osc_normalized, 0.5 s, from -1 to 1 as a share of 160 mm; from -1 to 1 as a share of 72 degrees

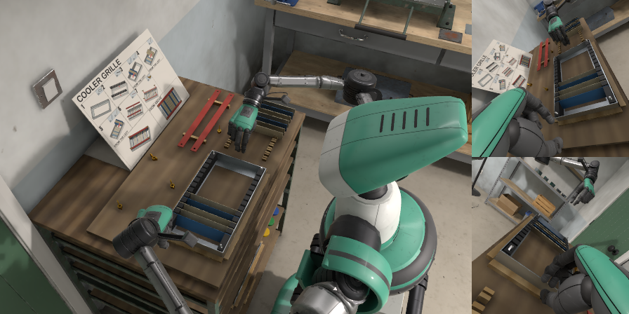R 463 -193 76, 1 35 -94, -1 94 35, 8, tips 15 36 124, 24 58 125, 6 59 126, -10 40 66, -22 39 59. L 471 257 200, 0 -6 -100, -33 94 -6, 12, tips 15 -28 124, 15 -66 126, 7 -44 74, -10 -40 66, -21 -39 60. Base. Camera 121 662 1080, 26 -60 -75, -91 -40 1

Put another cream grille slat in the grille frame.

[0.002, -0.692, -0.007, -0.156, 0.004, -0.004, 0.84, 0.000, 0.000, 0.000, 0.000, 0.000, 0.000, 0.000, 0.000, 0.000, 0.000, 0.000, 0.000, 0.000, 0.000, 0.000, 0.000, 0.000, 0.000, 0.000, 0.000, 0.000, 0.74, 0.000, 0.000, 0.000, 0.000, 0.000, 0.000, 0.000, 0.000, 0.000, 0.000, 0.000, 0.000, 0.000, 0.000, 0.000, 0.000, 0.000, 0.000]
